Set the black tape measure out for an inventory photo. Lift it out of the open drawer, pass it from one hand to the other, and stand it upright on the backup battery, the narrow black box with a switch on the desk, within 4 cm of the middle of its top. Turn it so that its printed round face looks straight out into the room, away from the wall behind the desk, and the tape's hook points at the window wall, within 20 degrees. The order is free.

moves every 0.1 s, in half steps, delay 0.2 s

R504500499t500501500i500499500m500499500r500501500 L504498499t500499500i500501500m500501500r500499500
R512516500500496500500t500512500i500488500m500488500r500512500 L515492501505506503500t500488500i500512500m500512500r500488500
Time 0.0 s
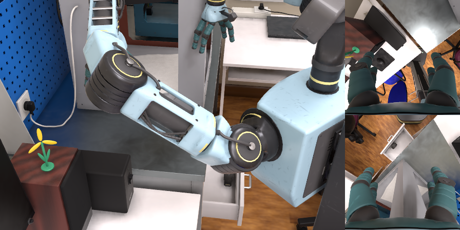C537 R532655560500600500420500440112t519434631i519566631m481566631r481434631e605612538 L459645488500600500580500560112t519566631i519434631m481434631r481566631e473603413

R523542502500492502500 L532482508514514510500
R540572507503486504500t500511499i500489499m500489499r500511499 L552468517525522516500t500490500i500511500m500511500r500489500
R552594508503480504500t500503501i500495501m500495501r500505501 L569456521535530522500i500507501m500507501r500493501
R561608509503476504500t500514501i500479501m500479501r500521501 L582450525541536523500t500485501i500522501m500522501r500478501
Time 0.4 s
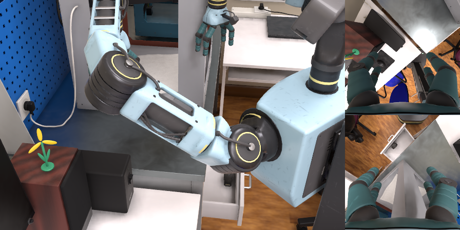C537 R534659561499600500421500438094t519445631i519556632m481556632r481444632e607613539 L461644489497600504583500556095t519555631i519444631m481444631r481556631e474603412

R563616510501476504500t500506501i500492501m500492501r500508501 L586448526543538524500t500494501i500509501m500509501r500491501
R563618510501476504500t500515499i500479499m500479499r500521499 L587448528543538524500t500485500i500523499m500523499r500477499e507494462
R561620511501476504500t500494498i500509498m500509498r500491498 L585448529544538526500t500507499i500490498m500490498r500510498e508494466
R561620511503474504500t500492499 L585448529544540526500e506496468
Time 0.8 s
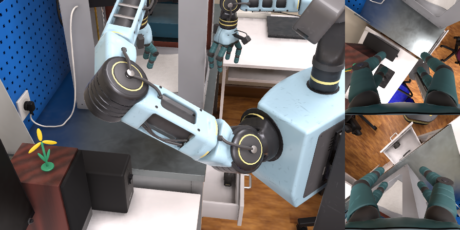C537 R544677563497600502430499428070t519455632i519542633m481542633r481458633e619619544 L474636494487595529592501538070t519545632i519459633m481459633r481541633e474602405

R561620509503474506500 L587448528544540526500e505500473
R557620510503470506500 L584448527543540524500i500492499
R549624509503464507500 L584448527543540524500e495510487
R530622511505456507500i500501500m500501500r500499500 L581450527543540524500e491514494
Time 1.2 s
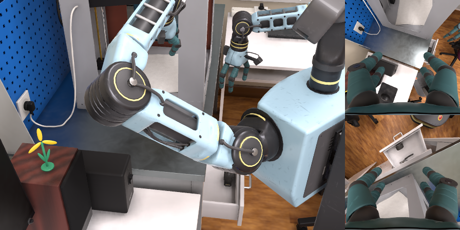C537 R554698565494600502442498419084t519450631i519550631m481550631r481450631e629628546 L488627500482582555598510518085t519551631i519450631m481450631r481550631e475601399

R512618510506450509500 L576454526541538523500m500499500r500501500
R494598509506452509500 L563460523536532520500
R485572507505458507500 L552468517529526515500
R484544503505470505500 L537478511520518510500
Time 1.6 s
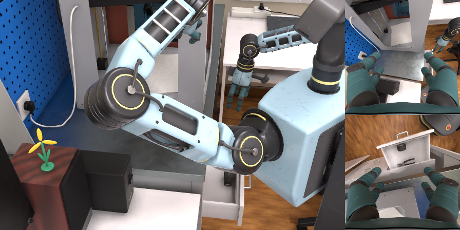C537 R558719567489599502465498406086t519449631i519551631m481551631r481449631e634636547 L501618505486564576598522500087t519551631i519448631m481449631r481551631e475602397

hold
R496506499 L508494500
hold
hold
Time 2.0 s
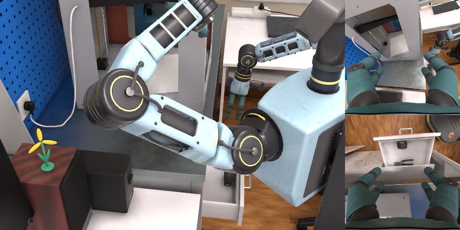C537 R556726568486599502480500402086t519449631i519551631m481551631r481449631e631641547 L507614507490554584596528493087t519551631i519448631m481448631r481552631e475602397

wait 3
L501498496
hold
R502498498
hold
hold
L502500498
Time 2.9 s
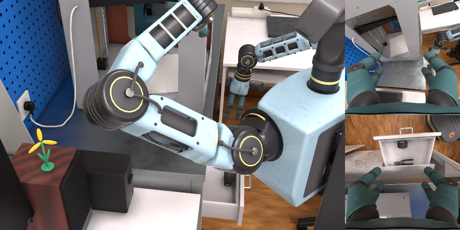C537 R556726568486599503481500402086t519449631i519551631m481551631r481449631e631641547 L507614507491554584596528493087t519551631i519448631m481448631r481552631e475603397

R500502498 L502504498
R500512498e496508501 L502512498e500514500
R500522498e496520501 L502524498e500524500
R502534498e498534500 L502534498e500538500
R502542498e498544500 L502544498e500546500
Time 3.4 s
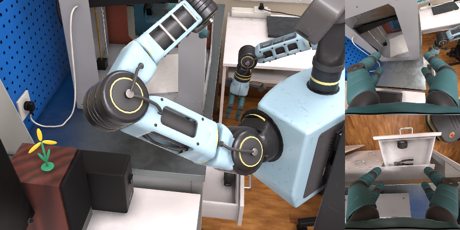C537 R556728568486599503481500402086t519449631i519551631m481551631r481449631e631641547 L507616507491554584596528493087t519551631i519448631m481448631r481552631e475603397

R502554498e498554500 L502554498e500554500
R502562498e496560501 L502562498e498558500
R502566498e496562501 L502564498e496560501
R502564498e496560501 L502562498e496558501
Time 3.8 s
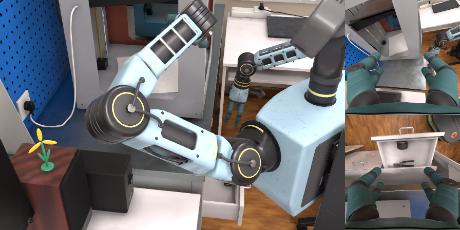C537 R556735568486599503481500402086t519449631i519551631m481551631r481449631e631648547 L507624507491554584596528493087t519551631i519448631m481448631r481552631e475610397

R502554498e498556500 L502554498e498554500
R500550500e498554500 L502552498e500552500
R500550500e498554500 L502552498e500554500
R500554500e498556500 L502554498e500556502
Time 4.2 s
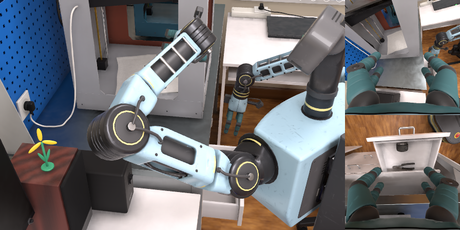C537 R556746567486599503481500402086t519449631i519551631m481551631r481449631e630658547 L507634507491554584596528493087t519551631i519448631m481448631r481552631e474620397

R502556498e498558500 L500556498e498558502
R502552498e500556500 L500554498e498556502
R502554498e498554500 L502554498e498554500
R502552498e498552500 L502552498e500552500
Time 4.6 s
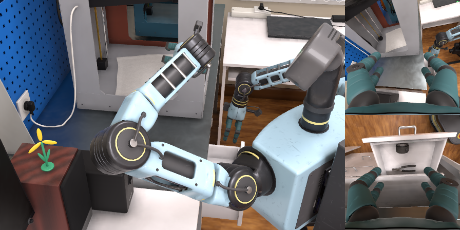C537 R556755568486599503481500402086t519449631i519551631m481551631r481449631e630667547 L507643507491554584596528493087t519551631i519448631m481448631r481552631e474629397

R502550500e498552500 L502550498e500552502
R500550500e498554500 L502552498e500554502
R500554500e498556500 L502554498e500556502
R500556498e498558500 L502556498e500556502
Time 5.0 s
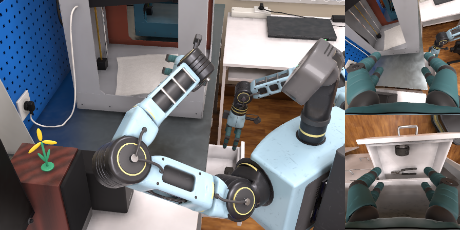C537 R556764568486599503481500402086t519449631i519551631m481551631r481449631e630676547 L507652507491554584596528493087t519551631i519448631m481448631r481552631e474638397

R502556498e498558500 L502554498e498556502
R502550498e500554500 L502550498e500554502
R502552498e500556500 L502552498e500554502
R502554498e498556500 L500554498e500556500
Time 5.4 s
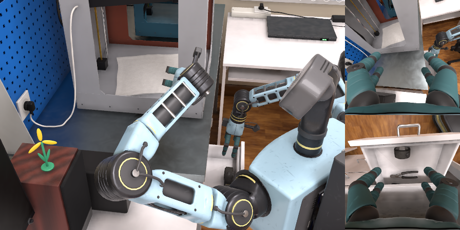C537 R556774568486599503481500402086t519449631i519551631m481551631r481449631e630686547 L507662507491554584596528493087t519551631i519448631m481448631r481552631e474648397

R500554498e498558500 L500556498e498556500
R500552500e498554500 L500554500e498554502
R500550500e498554500 L502552500e500552502
R502552500e498554500 L502552498e500554502
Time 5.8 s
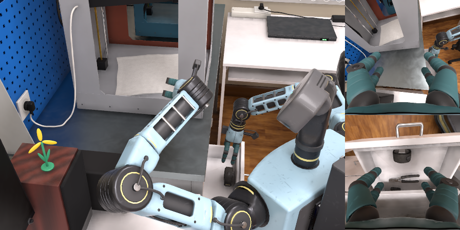C537 R556783567486599503481500402086t519449631i519551631m481551631r481449631e631695547 L507671507491554584596528493087t519551631i519448631m481448631r481552631e474657397

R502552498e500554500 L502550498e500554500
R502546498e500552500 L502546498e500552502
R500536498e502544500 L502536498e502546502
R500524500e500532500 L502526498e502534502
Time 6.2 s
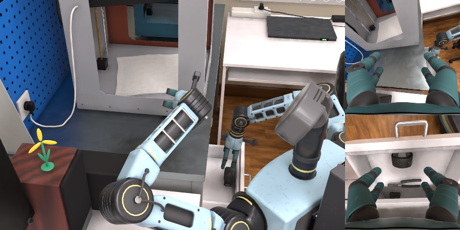C537 R556792567486599503481500402086t519449631i519551631m481551631r481449631e631704547 L507680507491554584596528493087t519551631i519448631m481448631r481552631e474666397

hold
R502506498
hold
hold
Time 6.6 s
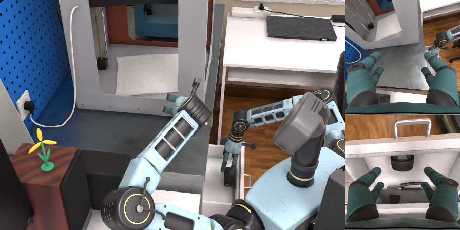C537 R556796568486599503481500402086t519449631i519551631m481551631r481449631e631710547 L507684507491554584596528493087t519551631i519448631m481448631r481552631e475672397

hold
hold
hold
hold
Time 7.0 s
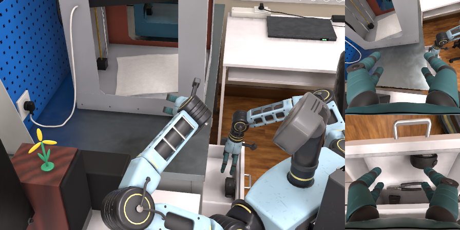C537 R556796567486599503481500402086t519449631i519551631m481551631r481449631e631710547 L507684507491554584596528493087t519551631i519448631m481448631r481552631e475672397

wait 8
R497502476500498500500
R494504448502496500500
R491508422504496499500
R491510410504494497500
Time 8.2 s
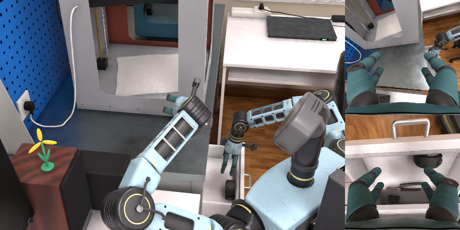C537 R555796566486599503481500402086t519449631i519551631m481551631r481449631e631710547 L507684507491554584596528493087t519551631i519448631m481448631r481552631e475672397

R488520417
R489532433502496498500
R490548459
R492556479500498500500
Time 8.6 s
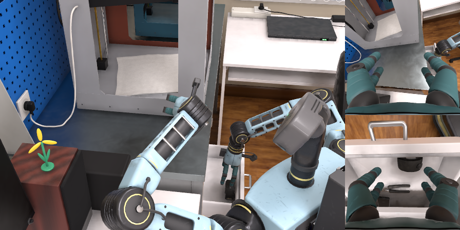C537 R554799552487599505484502401086t519449631i519551631m481551631r481449631e630710547 L507684507491554584596528493087t519551631i519448631m481448631r481552631e475672397

R493556493
R496550499
R498532500
hold
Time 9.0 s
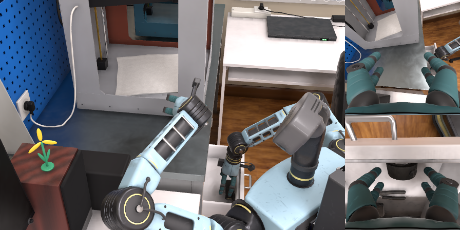C537 R552808548488599504485502401086t519449631i519551631m481551631r481449631e625714547 L507684507491554584596528493087t519551631i519448631m481448631r481552631e475672397

hold
Rt500505500i500493500m500493500r500507500
Rt500512500i500487500m500487500r500513500
Ri500488500m500488500r500512500
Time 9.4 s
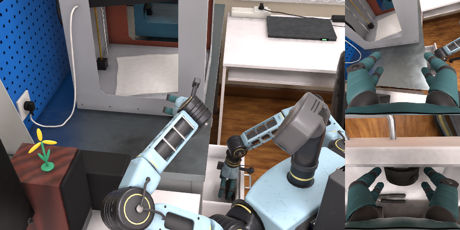C537 R552811549487599504485502401086t519449631i519551631m481551631r481449631e624716547 L507684507491554584596528493087t519551631i519448631m481448631r481552631e475672397

Rt500506500i500494500m500494500r500506500
Rt500506500i500490500m500490500r500510500
Rt500517498i500473496m500474496r500526496
Rt500527494i500458488m500461488r500539488
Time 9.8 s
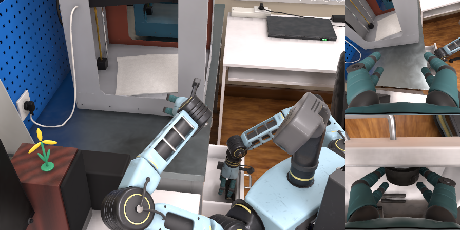C537 R552811549487599504485502401066t519459631i519541631m481540631r481460631e624716547 L507684507491554584596528493087t519551631i519448631m481448631r481552631e475672397

Rt500528493i500457486m500466487r500534487
Rt500530493m500481492r500519492
R500500498t500522496i500467492m500503503r500497503
Rt500517498i500475495m500511505r500489505
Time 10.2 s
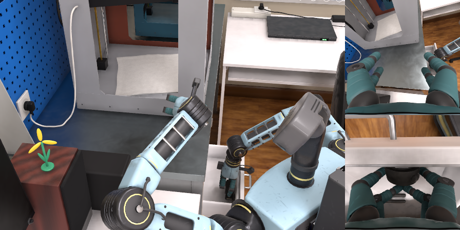C537 R552811549487599504485502401061t519462631i519539631m481506623r481494623e624716547 L507684507491554584596528493087t519551631i519448631m481448631r481552631e475672397

Rt500513499i500480497m500515506r500485506
Rt500511499i500484498m500515504r500485504
Rt500509500i500486499m500512503r500488503
Rt500508500i500488499m500509502r500491502
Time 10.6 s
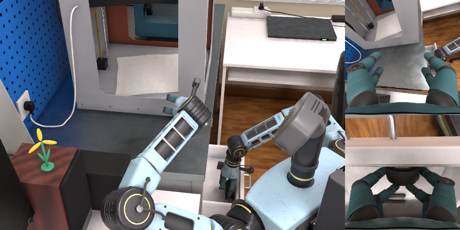C537 R552811549487599504485502401062t519461631i519540631m481517628r481483628e624716547 L507684507491554584596528493087t519551631i519448631m481448631r481552631e475672397

R494498499500496500500t500514498i500478497m500497499r500503499
R480494502500490500500t500525495i500464491m500480493r500520493
R472492501500480500500t500534490i500451481m500467484r500533484
R471492499502470500500t500533491m500473487r500527487
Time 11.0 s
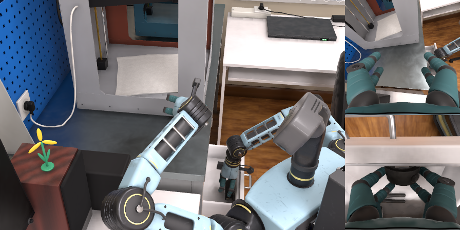C537 R551811548488599504486502401062t519461631i519540631m481523630r481477630e624716547 L507684507491554584596528493087t519551631i519448631m481448631r481552631e475672397

R475494497502462502500i500450481m500487493r500513493e477498498
R477496494500458502500i500451481m500490495r500510495e477496498
R477496496500458500500
R479496496500456500500
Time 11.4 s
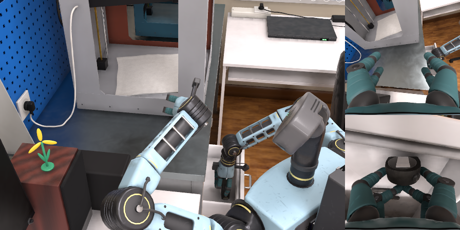C537 R546810548487599502504503400060t519463630i519540631m481506623r481494623e620717547 L507684507491554584596528493087t519551631i519448631m481448631r481552631e475672397

R477498498500460500500
R475502499500464500500
R477504498500474500500t500517498i500473495m500495498r500505498
Rt500499500i500499500m500500499r500500499
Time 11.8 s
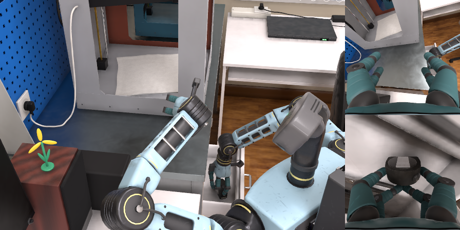C537 R543810548487599499525502403060t519463630i519540631m481506623r481494624e616717547 L507684507491554584596528493087t519551631i519448631m481448631r481552631e475672397

Rt500498500i500502500m500502500r500498500
Rt500496500i500504500m500504500r500496500
Rt500491500i500510500m500518504r500482504
Rt500486500i500516500m500533507r500467507
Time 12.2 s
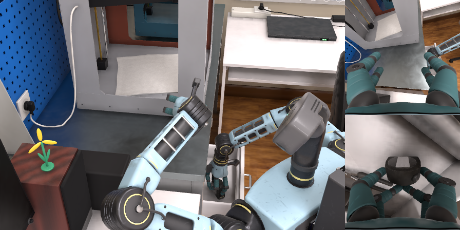C537 R540811548487599497536502407066t519460631i519542631m481508624r481492624e613718546 L507684507491554584596528493087t519551631i519448631m481448631r481552631e475672397

Rt500492500i500510500m500532506r500468506
Rt500501500i500501500m500523503r500477503
Ri500493500m500513501r500487501
hold
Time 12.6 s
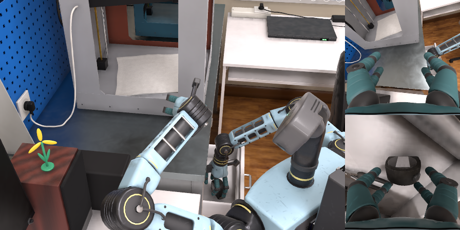C537 R540811548487599497536502407089t519449631i519555631m481537631r481463631e613718546 L507684507491554584596528493087t519551631i519448631m481448631r481552631e475672397

hold
Rm500502500r500498500
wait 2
R502474502
R504448501502498500500
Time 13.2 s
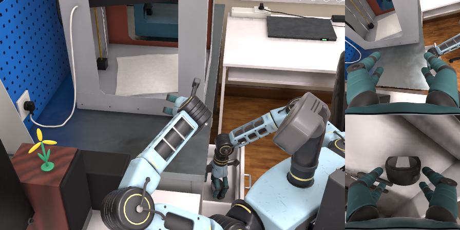C537 R540811548487599497536502407079t519453631i519548631m481546631r481454631e613718546 L507684507491554584596528493087t519551631i519448631m481448631r481552631e475672397

R508434500504488499500
R512440498507474497500t500507500i500495500m500495500r500505500
R511458496511456494500t500512500i500489500m500489500r500511500
R509474496513444491500t500506500i500489500m500489500r500511500
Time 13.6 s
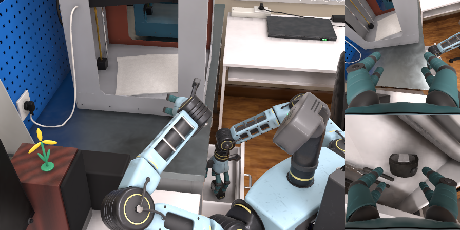C537 R541803548487599498540504408078t519453631i519548631m481547631r481453631e616715547 L507684507491554584596528493087t519551631i519448631m481448631r481552631e475672397

R509484496515438491500t500505500i500496500m500496500r500504500
R509490494517436491500i500496500m500497500r500503500
R509492494517436491500t500507500i500490499m500490499r500510499
R509492494517434491500t500502500i500497500m500498500r500502500e489482498
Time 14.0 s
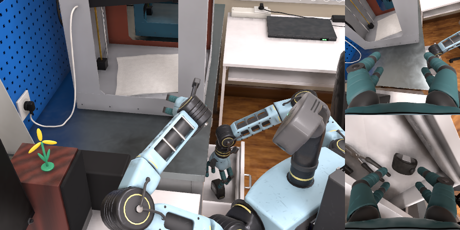C537 R542799548491600503566508426059t519463631i519538631m481537631r481463631e616711547 L507684507491554584596528493087t519551631i519448631m481448631r481552631e475672397

R509492496517434491500t500509499i500488498m500487498r500513498
R511492496517434491500t500498500i500502500m500503500r500497500
R511494496517436491500
R511494494517436491500
